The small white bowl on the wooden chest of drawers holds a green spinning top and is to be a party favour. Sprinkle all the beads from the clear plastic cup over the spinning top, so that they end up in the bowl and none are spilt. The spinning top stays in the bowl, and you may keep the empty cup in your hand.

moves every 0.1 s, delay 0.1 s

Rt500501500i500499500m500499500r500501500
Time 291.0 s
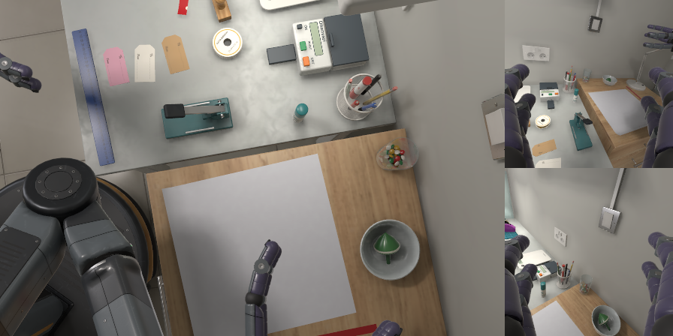C586 R524665222556507582582479446151t522413676i522587676m478587676r478413676e428696251 L423684317597507478480482404151t522588676i522412676m478412676r478588676e290729268

R502499499499500502500t500509500i500491500m500491500r500509500e502504496
R504497497498500504500t500512500i500488500m500488500r500512500e506511489
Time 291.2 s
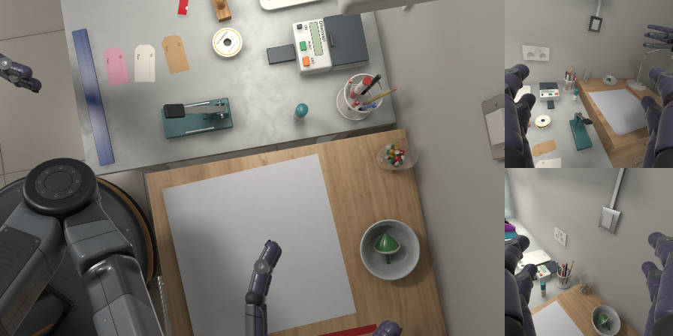C586 R524665222556507582582479446151t522414676i522586676m478586676r478414676e428696251 L423684317597507478480482404151t522588676i522412676m478412676r478588676e290729268

R507496496496501508500t500511500i500489500m500489500r500511500e511520479
R511495495494501511500t500507499i500490499m500490499r500510499e516528466
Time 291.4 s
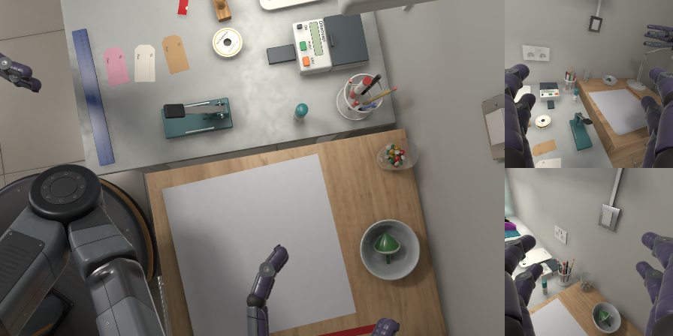C586 R525664221556512582582482446134t522423676i522577676m478577676r478423676e430698249 L423684317597507478480482404151t522588676i522412676m478412676r478588676e290729268

R514496495492502513500t500505500i500489500m500489500r500511500e520532454
R515498496491502514500t500505500i500489500m500489500r500511500e522532445
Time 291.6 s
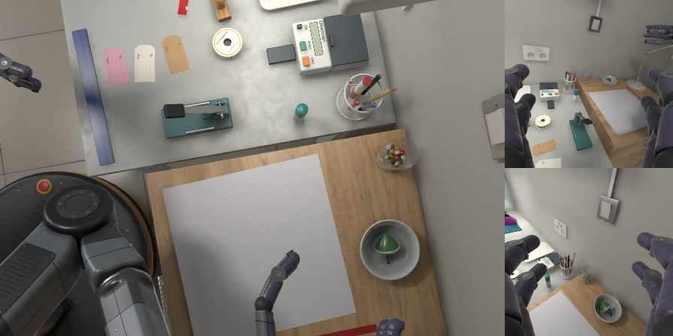C586 R528663220555522581583487446124t522427676i522571676m478571676r478429676e433704242 L423684317597507478480482404151t522588676i522412676m478412676r478588676e290729268

R515501499490502515500t500507500i500489500m500489500r500511500e522528442
R515503502490503514500t500508500i500496500m500496500r500504500e521520442
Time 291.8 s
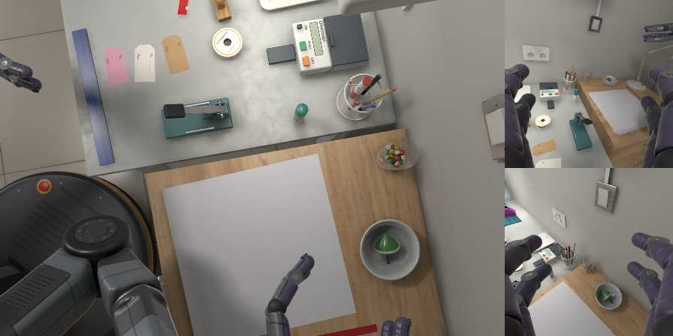C586 R531664219553534577584493446114t522431676i522564676m478564676r478436676e438711230 L423684317597507478480482404151t522588676i522412676m478412676r478588676e290729268

R515507507490504513500t500508500i500496500m500496500r500504500e518514447
R515511510490504513500t500497500e517508454
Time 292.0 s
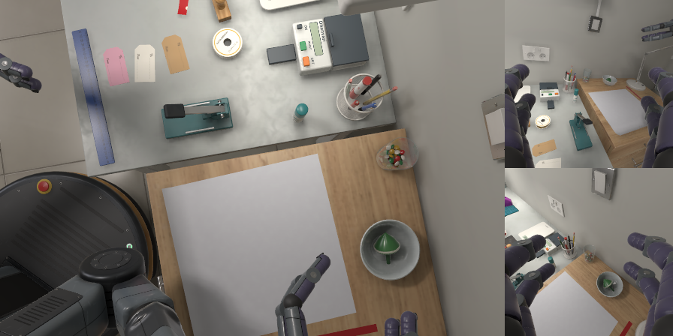C586 R534665220551546573583498444105t522436676i522560676m478560676r478440676e443716216 L423684317597507478480482404151t522588676i522412676m478412676r478588676e290729268

R515517515489504512500t500503501i500486500m500486500r500514500e513505456
R516524520489505512500t500502500i500499500m500499500r500501500e509504456
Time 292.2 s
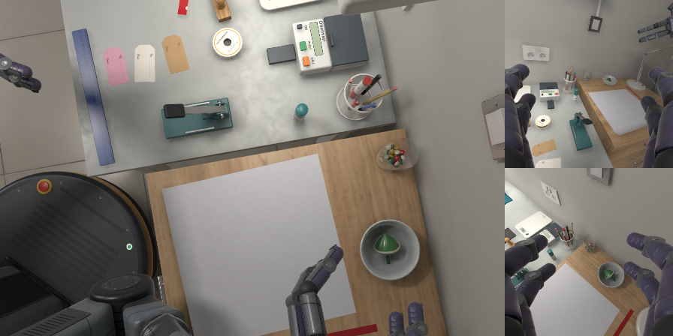C586 R538669223547557567581501441104t522435676i522559676m478559676r478441676e447718206 L423684317597507478480482404151t522588676i522412676m478412676r478588676e290729268

R515531525490506510500t500508500i500495500m500495500r500505500e504504455
R513536529491506508500t500503500i500506500m500506500r500494500e500503457
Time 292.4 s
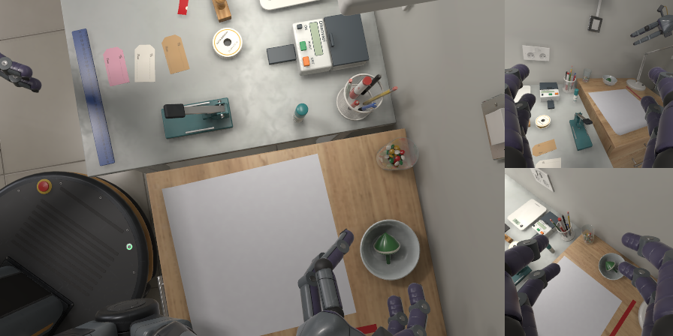C586 R541675227544567559578504438095t522439676i522554676m478554676r478446676e449718196 L423684317597507478480482404151t522588676i522412676m478412676r478588676e290729268

R511539531493507505500t500502500e495504474
R510540532496507503500e489507493
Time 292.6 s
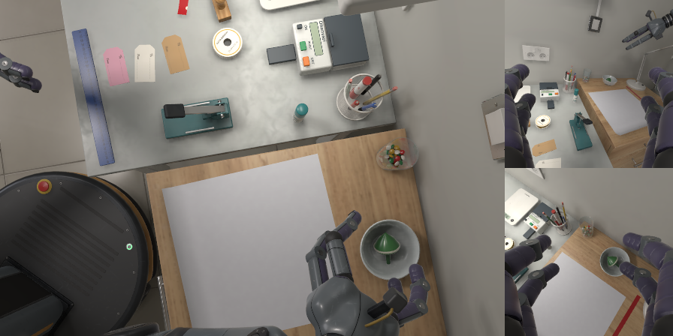C586 R544684233543574552575504434094t522442676i522555676m478555676r478445676e450719186 L423684317597507478480482404151t522588676i522412676m478412676r478588676e290729268

R508541532498507501500
R507541532499507498500
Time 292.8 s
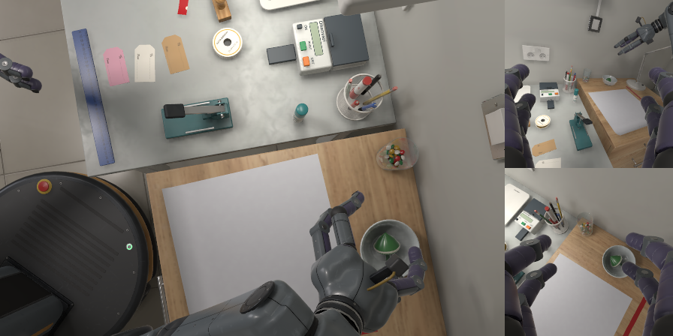C586 R547693240544576548571504430096t522442676i522558676m478558676r478442676e448720184 L423684317597507478480482404151t522588676i522412676m478412676r478588676e290729268

R506542531501507496500
R506542530503507495500
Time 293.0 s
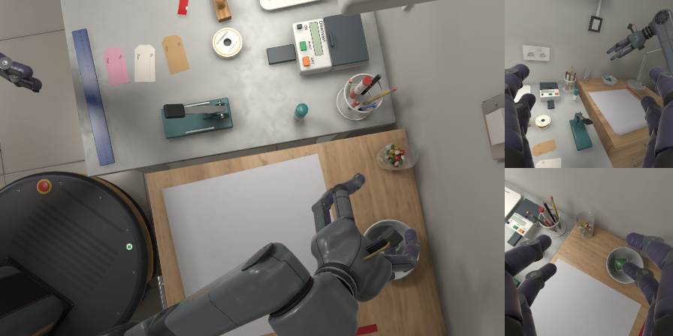C586 R548703247547576544567502426097t522442676i522558676m478558676r478442676e444722185 L423684317597507478480482404151t522588676i522412676m478412676r478588676e290729268

R506542528505508493500
R506542527506509491500e465513501
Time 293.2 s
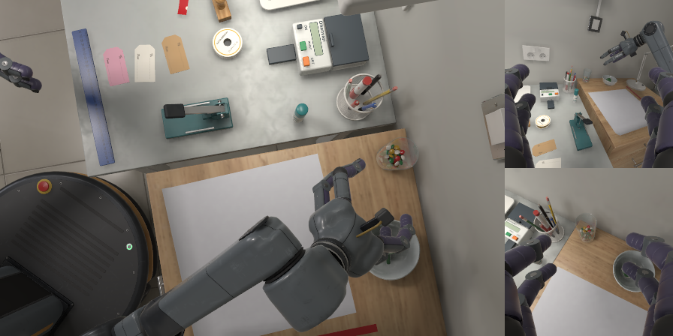C586 R550712253552574543563501422097t522442676i522558676m478558676r478442676e439725186 L423684317597507478480482404151t522588676i522412676m478412676r478588676e290729268

R505538522506508490500
R505531517506507489500
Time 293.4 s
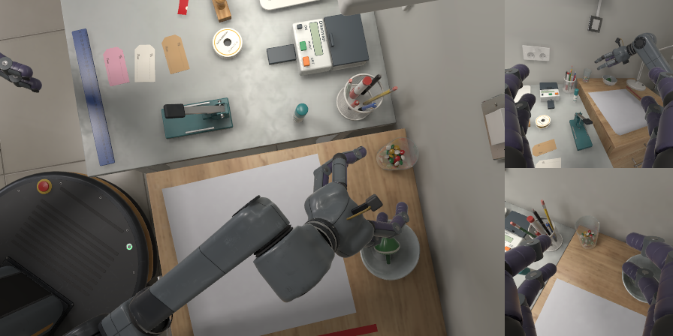C586 R552721259559569542557501418097t522442676i522558676m478558676r478442676e432727186 L423684317597507478480482404151t522588676i522412676m478412676r478588676e290729268

R503522512505505491500
R502513507504504493500
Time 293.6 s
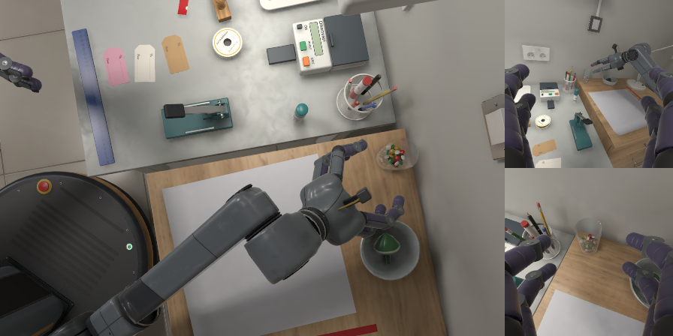C586 R553728262566563542554500416097t522442676i522558676m478558676r478442676e425729187 L423684317597507478480482404151t522588676i522412676m478412676r478588676e290729268

R501506503
R500502501501501498500
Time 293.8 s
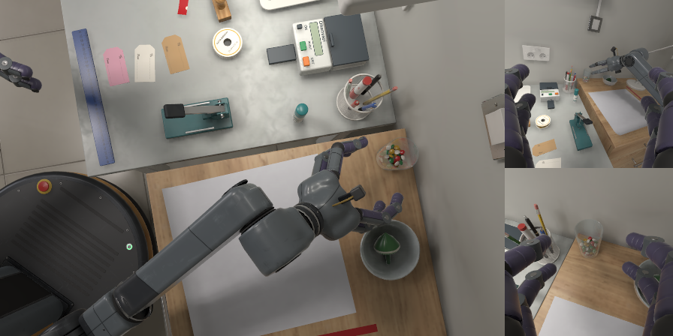C586 R554730263569559541551500414097t522442676i522558676m478558676r478442676e421730187 L423684317597507478480482404151t522588676i522412676m478412676r478588676e290729268

hold
hold
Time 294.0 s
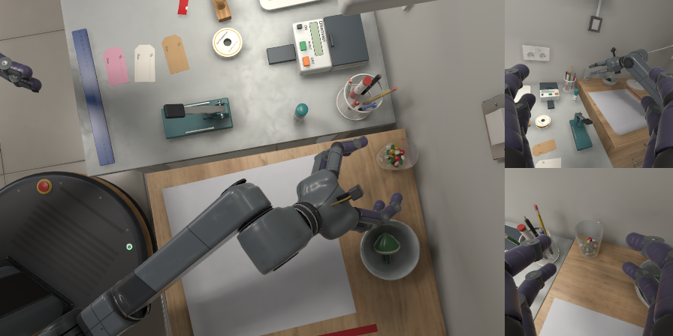C586 R554730264570558541551500414097t522442676i522558676m478558676r478442676e420730188 L423684317597507478480482404151t522588676i522412676m478412676r478588676e290729268

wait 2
R503503502t500501500
R507508504t500504500i500495500m500495500r500505500
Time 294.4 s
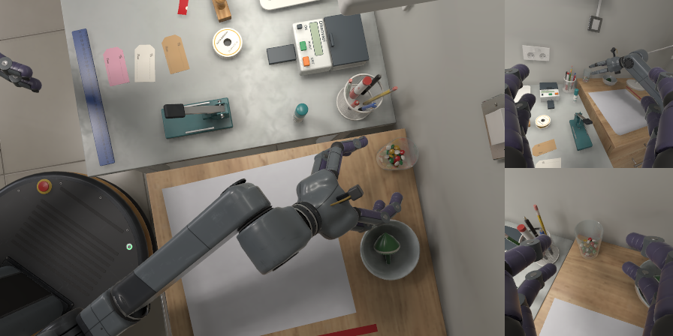C586 R554730264570558541551500414097t522442676i522558676m478558676r478442676e420730188 L423684317597507478480482404151t522588676i522412676m478412676r478588676e290729268

R512514507i500497500m500497500r500503500
R516520510t500504500i500496500m500496500r500504500
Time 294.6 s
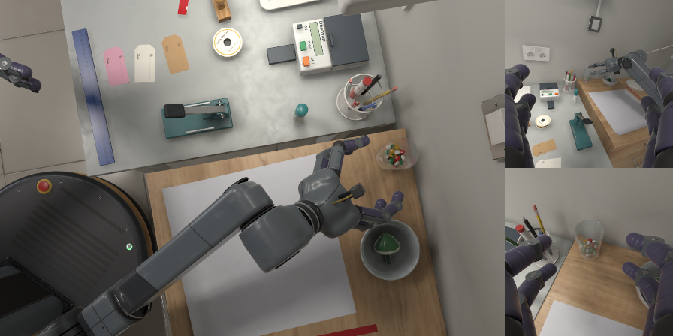C586 R555732264570558541551500414095t522443676i522557676m478557676r478443676e421730189 L423684317597507478480482404151t522588676i522412676m478412676r478588676e290729268

R519524512i500496500m500496500r500504500
R520525512t500502500i500495500m500495500r500505500e513497506
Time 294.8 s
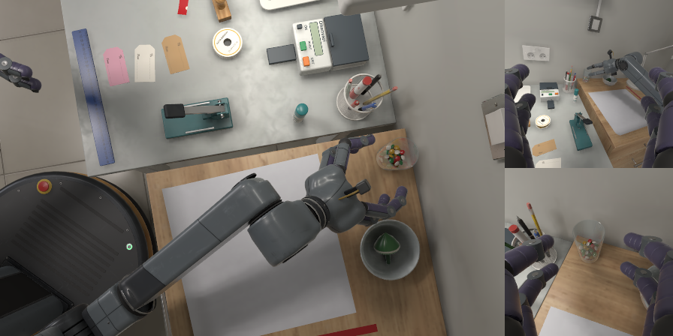C586 R559736267570558541551500414090t522446676i522555676m478555676r478445676e423730190 L423684317597507478480482404151t522588676i522412676m478412676r478588676e290729268

R519524511t500504500i500495500m500495500r500505500
R517521510i500495500m500495500r500505500
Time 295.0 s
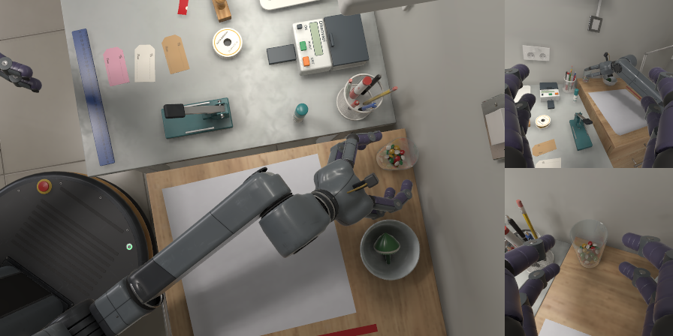C586 R563742269570558541551500414085t522447676i522552676m478552676r478448676e426729192 L423684317597507478480482404151t522588676i522412676m478412676r478588676e290729268

R515518509501500499500t500504500i500496500m500496500r500504500
R512516508t500502500
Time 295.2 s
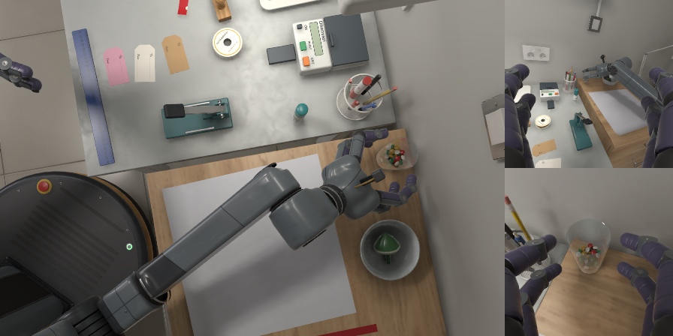C586 R567746272570558541551500414080t522450676i522549676m478549676r478451676e429728194 L423684317597507478480482404151t522588676i522412676m478412676r478588676e290729268

R509512506t500506499i500491499m500491499r500509499
R507508504t500505500i500495500m500495500r500505500
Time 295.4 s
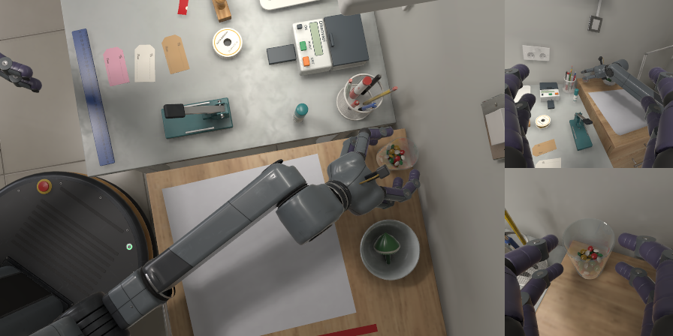C586 R570750274570558542551500414076t522452676i522547676m478547676r478453676e430727196 L423684317597507478480482404151t522588676i522412676m478412676r478588676e290729268

R504504502t500505500i500495500m500495500r500505500
Rt500505500i500495500m500495500r500505500
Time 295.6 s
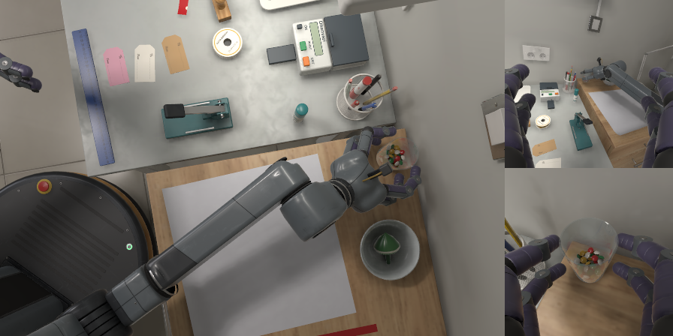C586 R572752274570557542551500414067t522455676i522542676m478542676r478458676e431727197 L423684317597507478480482404151t522588676i522412676m478412676r478588676e290729268

Rt500505500i500495500m500495500r500505500
Rt500505500i500495500m500495500r500505500
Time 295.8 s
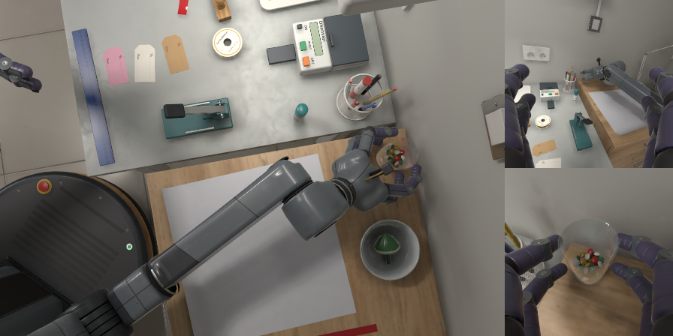C586 R572752275570557542551500414063t522458676i522541676m478541676r478459676e432727197 L423684317597507478480482404151t522588676i522412676m478412676r478588676e290729268

Rt500505500i500495500m500495500r500505500
Rt500505500i500495500m500495500r500505500
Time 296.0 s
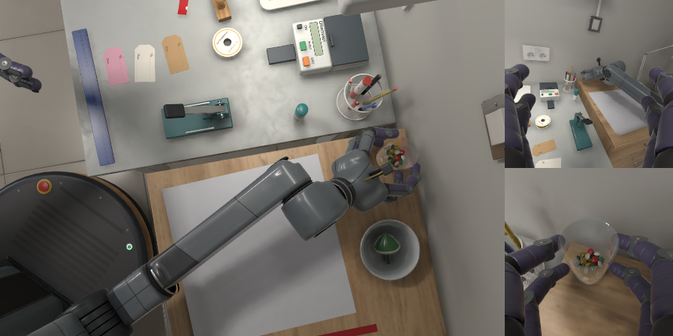C586 R572752275571557542551500414057t522461676i522538676m478537676r478463676e432727197 L423684317597507478480482404151t522588676i522412676m478412676r478588676e290729268

Rt500505500i500499500m500495500r500505500
Rt500503499i500496499
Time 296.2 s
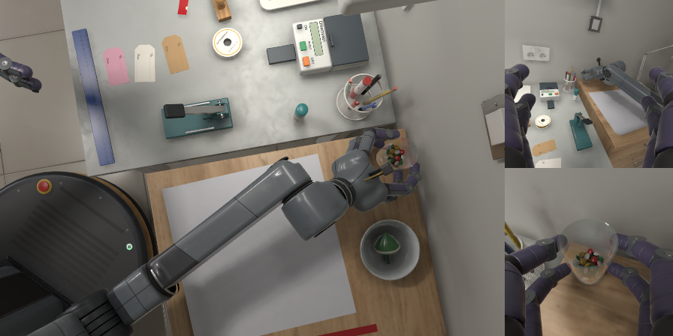C586 R572752275571557542551500414052t522464676i522536676m478535676r478465676e432727197 L423684317597507478480482404151t522588676i522412676m478412676r478588676e290729268

R499499499t500507498i500488497m500489497r500510497
R498496499t500512497i500481495m500482495r500517495
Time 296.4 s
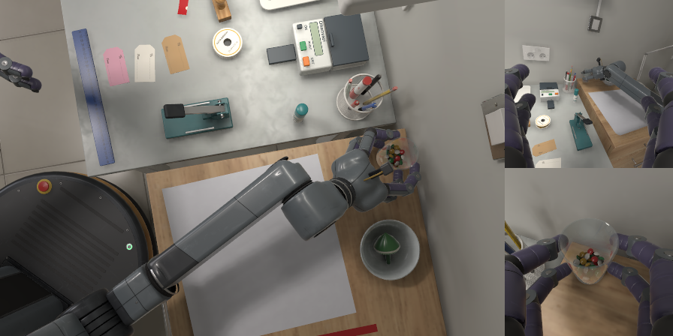C586 R572752275571557542551500414052t522465676i522536676m478535676r478466676e432727197 L423684317597507478480482404151t522588676i522412676m478412676r478588676e290729268

R498491498501500501500t500513497i500480495m500481495r500519495
R496485495503502503500
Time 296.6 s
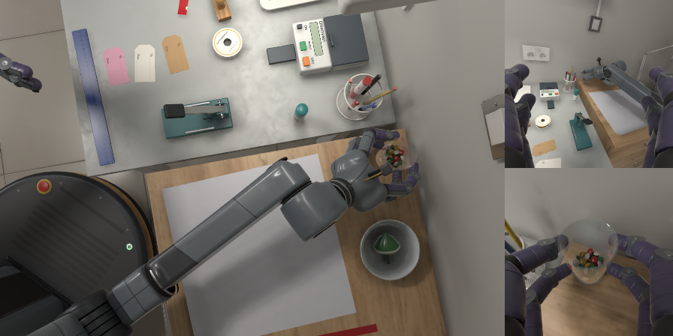C586 R572751274570557542551500414050t522465676i522535675m478534676r478466676e431727197 L423684317597507478480482404151t522588676i522412676m478412676r478588676e290729268

R493479493505505505500m500482495
R492478492508508507500
